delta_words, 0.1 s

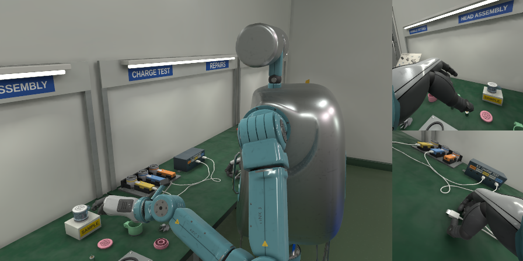R 188 661 1424, -18 94 -29, -86 0 51, 13, tips 19 28 106, 17 67 107, 6 44 75. L -257 450 763, -46 62 64, 89 39 26, 57, tips 15 3 125, 15 -96 125, 7 -44 74. Base. Camera 656, -1 26 96, 100 2 0

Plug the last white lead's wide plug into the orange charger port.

R right 2 down 3 tipaway 0 close 6t499504501i501495500m501500500 L away 1 open 1t500500500i500500500m500500500 B500500500
